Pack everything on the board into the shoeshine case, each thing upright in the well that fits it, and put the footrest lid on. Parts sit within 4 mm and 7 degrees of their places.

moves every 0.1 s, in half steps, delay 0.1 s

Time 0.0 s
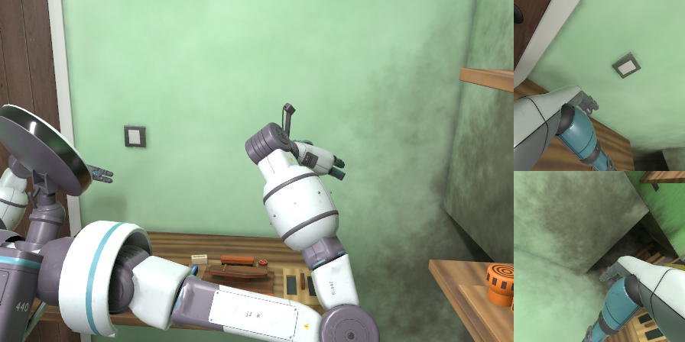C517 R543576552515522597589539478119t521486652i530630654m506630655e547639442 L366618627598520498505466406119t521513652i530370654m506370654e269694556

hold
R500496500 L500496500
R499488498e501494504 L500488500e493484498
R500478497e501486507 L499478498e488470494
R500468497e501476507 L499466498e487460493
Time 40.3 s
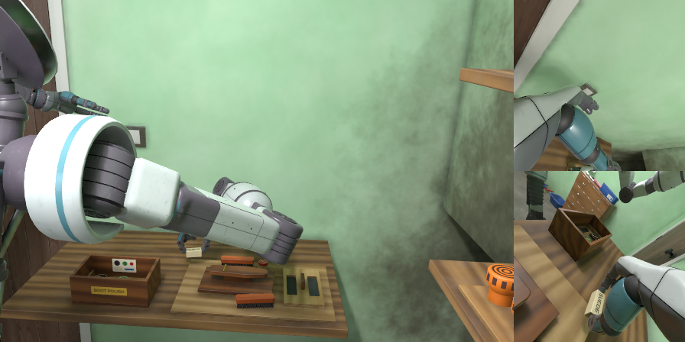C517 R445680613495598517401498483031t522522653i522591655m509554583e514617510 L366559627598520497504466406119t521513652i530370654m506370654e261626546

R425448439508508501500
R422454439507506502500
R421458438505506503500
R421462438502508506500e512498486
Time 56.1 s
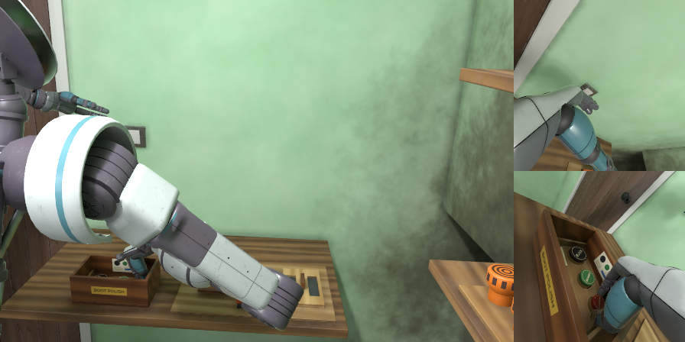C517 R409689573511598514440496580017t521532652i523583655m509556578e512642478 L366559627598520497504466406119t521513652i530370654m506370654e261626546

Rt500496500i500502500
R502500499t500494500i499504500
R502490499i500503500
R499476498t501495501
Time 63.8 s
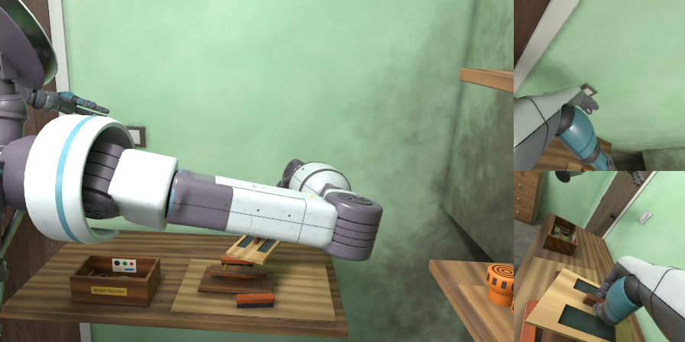C517 R502647579499600509418494557000t521545652i524572654m509556579e546583453 L366559627598520497504466406119t521513652i530370654m506370654e262626546

R386484497508536507500
R386490497506536508500
R386494497505536509500
R388498499503536510500
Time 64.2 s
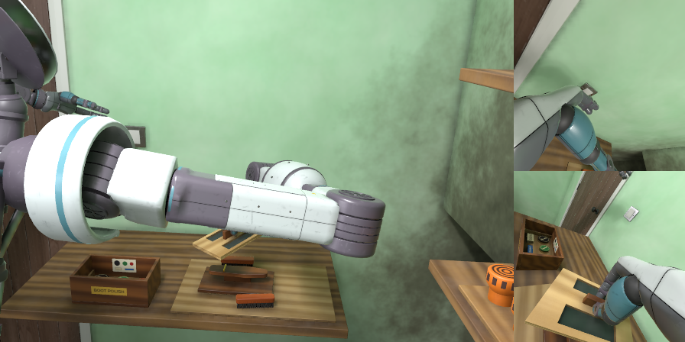C517 R479645579499599513435490576000t521545652i524572654m509556579e546582452 L366560627598520497504466406119t521514652i530370654m506370654e261626546

R386500500500536510500
R388504499500536510500
R388506499500536510500e470580562
R388508499497536510500e461590574
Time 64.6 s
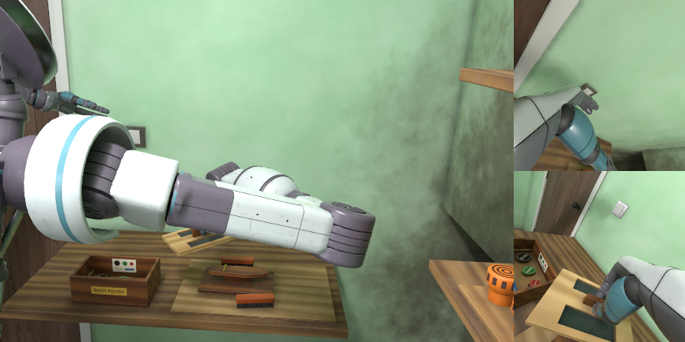C517 R455645578496599513458486590000t521545652i524572654m509556579e543593460 L366559627598520497505466406119t521514652i530370654m506370654e261626546

R388510499496536508500e447602585
R389514501496536508500e431610590
R389516501497536505500t503515495e416612594
R393520500495534504500e406606594
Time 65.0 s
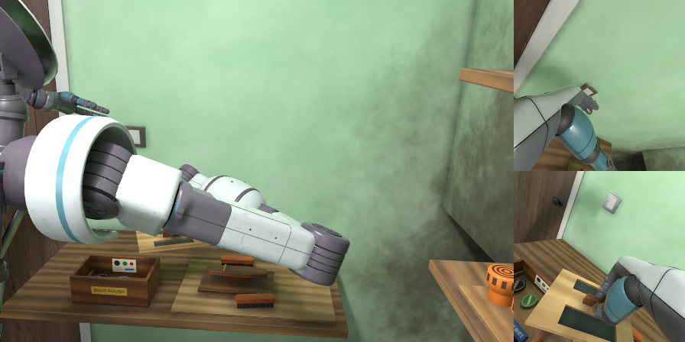C517 R433647578492599513484486598000t521545652i524572654m509556579e533612476 L366559627598520497505466406119t521514652i530370654m506370654e261626546

R400520499497532502500e402594589
R416522500497528502500e410578573
R433520499497522500500e422560556
R453516498499514498500e443540537
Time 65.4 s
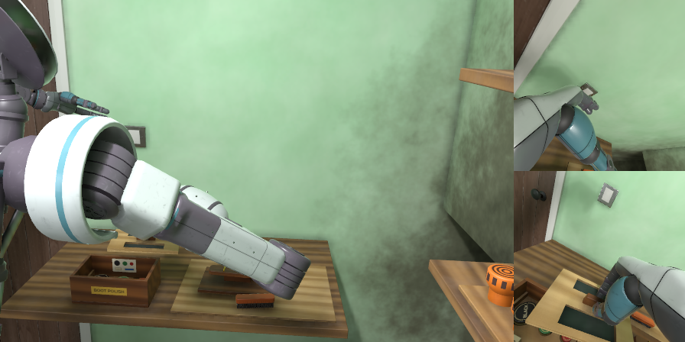C517 R413650578491599512507488599000t521545652i524572654m509556579e515632493 L366560627598520497505466406119t521513652i530370654m506370654e261626546

R470514498499508498500e463524521
R486510498e483512511
hold
hold
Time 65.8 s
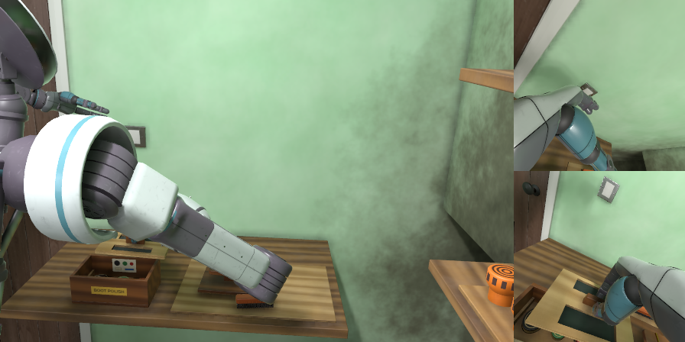C517 R405653578493599512514489598000t521545652i524572654m509556579e506638498 L366559627598520497504466406119t521514652i530370654m506370654e261626546

hold
R488502491502502499500
R474506483503504500500
R454512470503504500500
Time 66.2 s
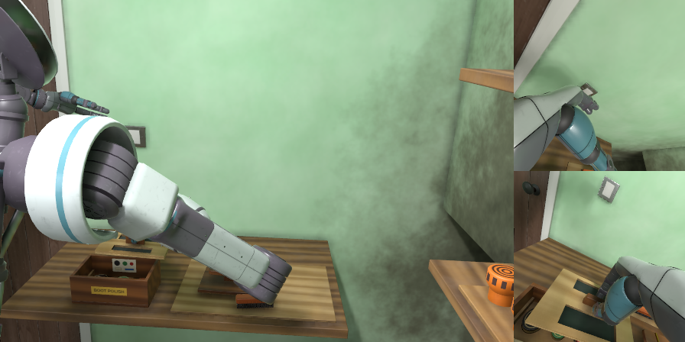C517 R405653578493599512515489598000t521545652i524572654m509556579e505638498 L366559627598520497504466406119t521514652i530370654m506370654e261626546

R446518463503504500500
R447524465502504499500
R458528472502504499500e466526501
R478530484e484516495
